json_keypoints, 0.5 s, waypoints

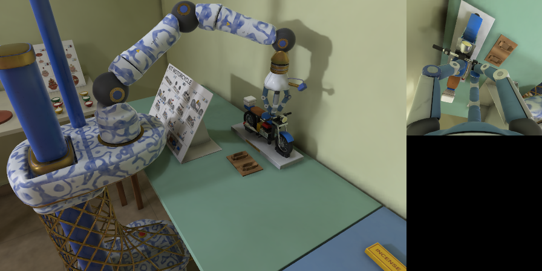R 583 -196 202, 1 4 -100, -99 14 0, 14, tips 0 -28 146, 7 4 146, -7 5 146. Base. Camera -70 -856 674, 40 74 -54, 87 -49 -3
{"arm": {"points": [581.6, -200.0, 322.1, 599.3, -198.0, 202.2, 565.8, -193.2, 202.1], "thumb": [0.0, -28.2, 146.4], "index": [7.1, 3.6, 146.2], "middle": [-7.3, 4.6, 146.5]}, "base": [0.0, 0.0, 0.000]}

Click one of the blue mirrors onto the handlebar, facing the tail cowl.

{"arm": {"points": [579.0, -201.2, 316.5, 593.5, -197.4, 197.0, 573.7, -194.2, 196.4], "thumb": [0.0, -28.1, 146.4], "index": [1.5, 2.7, 144.0], "middle": [0.3, 4.0, 142.8]}, "base": [0.0, 0.1, 0.000]}
